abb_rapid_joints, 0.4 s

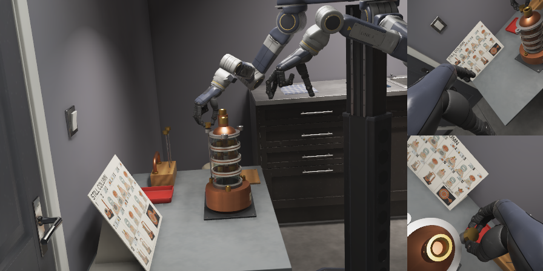R joints 61 41 -84 104 13 -81 52, 503 -244 333, 0 1 -100, 94 -34 0, 20, tips 15 29 124, 24 64 125, 6 64 125, -10 43 56, -22 42 51. L joints 59 71 -66 92 85 -79 -23, 513 228 491, 0 0 -100, -64 77 0, 96, tips 15 12 123, 24 -106 124, 6 -106 125, -10 -41 66, -21 -39 60. Torso joints 808. Base. Camera 1533 1309 753, -53 -81 -24, -83 56 -8
T_ROB_R: MoveAbsJ [61.1,41.0,-83.7,103.7,13.5,-81.1,51.9], vmax, fine, tool0;
T_ROB_R: g_MoveTo 19.9;
T_ROB_R: Set_thumb [14.9,29.0,123.9];
T_ROB_R: Set_index [23.6,64.2,125.3];
T_ROB_R: Set_middle [6.4,63.5,124.7];
T_ROB_R: Set_ring [-10.5,42.9,55.9];
T_ROB_R: Set_little [-22.1,41.7,50.8];
T_ROB_L: MoveAbsJ [58.7,71.3,-66.5,92.1,85.4,-78.9,-23.1], vmax, fine, tool0;
T_ROB_L: g_MoveTo 96.0;
T_ROB_L: Set_thumb [15.4,12.2,123.1];
T_ROB_L: Set_index [23.9,-106.4,124.1];
T_ROB_L: Set_middle [5.9,-105.9,125.4];
T_ROB_L: Set_ring [-10.3,-40.6,65.9];
T_ROB_L: Set_little [-21.2,-38.9,59.7];
Set_torso [807.9];
Set_base [0.0,0.0,0.0];

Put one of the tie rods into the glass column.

T_ROB_R: MoveAbsJ [38.3,39.5,-70.2,93.8,-0.3,-106.9,86.7], vmax, fine, tool0;
T_ROB_R: g_MoveTo 5.3;
T_ROB_R: Set_thumb [16.0,35.3,121.8];
T_ROB_R: Set_index [23.0,60.2,124.5];
T_ROB_R: Set_middle [6.4,60.7,123.6];
T_ROB_R: Set_ring [-10.6,42.6,56.0];
T_ROB_R: Set_little [-21.5,41.8,51.4];
T_ROB_L: MoveAbsJ [58.7,71.2,-66.6,92.1,85.3,-78.8,-23.2], vmax, fine, tool0;
T_ROB_L: Set_thumb [15.4,12.1,122.4];
T_ROB_L: Set_index [23.9,-106.7,123.7];
T_ROB_L: Set_middle [5.9,-105.7,125.3];
T_ROB_L: Set_ring [-10.4,-40.6,65.3];
T_ROB_L: Set_little [-20.9,-39.2,59.6];
Set_torso [808.7];
Set_base [0.1,0.1,0.0];
